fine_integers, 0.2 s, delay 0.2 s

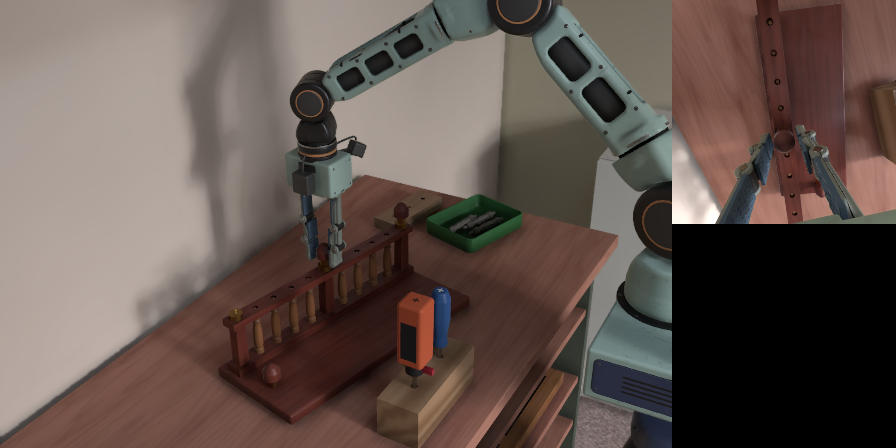R 593 42 162, -1 0 -100, -100 10 1, 37. Base. Camera -139 1143 938, 47 -74 -48, -85 -52 -4
59344,4177,16154,21090,-23205,-30,3668,0,0,0

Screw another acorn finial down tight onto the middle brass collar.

59462,4184,16189,29089,-11638,-101,3672,-13,-15,0
